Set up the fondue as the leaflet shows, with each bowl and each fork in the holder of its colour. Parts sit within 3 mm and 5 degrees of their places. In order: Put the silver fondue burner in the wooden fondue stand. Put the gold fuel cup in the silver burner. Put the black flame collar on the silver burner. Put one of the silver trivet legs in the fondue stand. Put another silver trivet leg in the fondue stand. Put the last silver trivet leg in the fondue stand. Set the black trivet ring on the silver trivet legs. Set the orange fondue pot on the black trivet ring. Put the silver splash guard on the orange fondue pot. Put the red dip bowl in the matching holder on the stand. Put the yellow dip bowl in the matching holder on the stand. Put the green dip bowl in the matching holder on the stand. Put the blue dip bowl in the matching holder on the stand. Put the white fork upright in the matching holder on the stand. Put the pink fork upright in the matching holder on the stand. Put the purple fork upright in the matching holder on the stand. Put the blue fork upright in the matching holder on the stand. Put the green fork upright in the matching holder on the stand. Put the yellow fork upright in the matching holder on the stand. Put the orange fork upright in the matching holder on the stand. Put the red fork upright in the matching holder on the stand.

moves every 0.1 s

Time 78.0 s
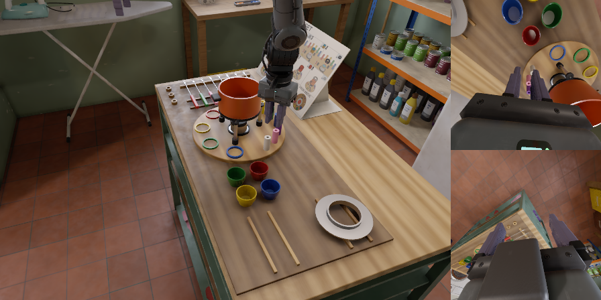C541 R402606585500600500505500600094e490567605 L540639437500600500417500555024e524501406

L535525454500503500500
L536524454500504500500
L535524455500504500500
L535524455499503500500
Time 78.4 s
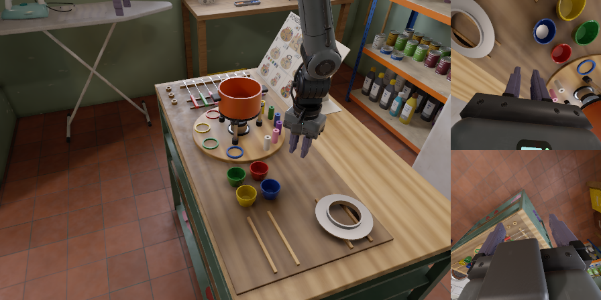C541 R403606585500600500505500600094e490567605 L556650417500600501420500560024e533509407

L535524455499503500500
L534523457500503500500
L528519463500503500500
L522515470499503500500
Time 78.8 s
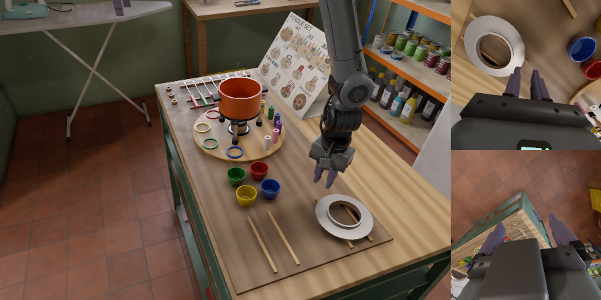C541 R403606585500600500505500600094e490567605 L570660399500600501423499563024e545520412

L514510479
L509506487
hold
L501501498
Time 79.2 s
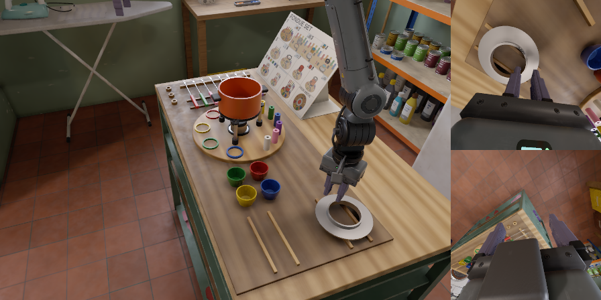C541 R403606585500600500505500600094e490567605 L574663393500600500424500565024e549525415

hold
L500500500
L499501500
L499507500
L499514500
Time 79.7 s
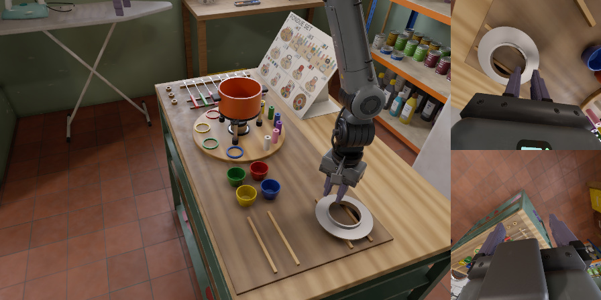C541 R403606585500600500505500600094e490567605 L574664393500600500424500565024e549526415

L499518500
L499519500
L500517500
L500514500
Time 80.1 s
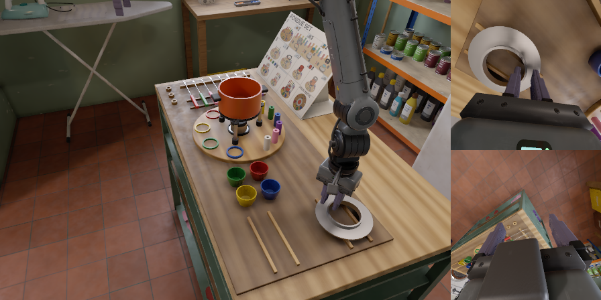C541 R403606585500600500505500600094e490567605 L574673393500600500424500565024e552535420

L500508500
L500502500
hold
L500500500500500500476
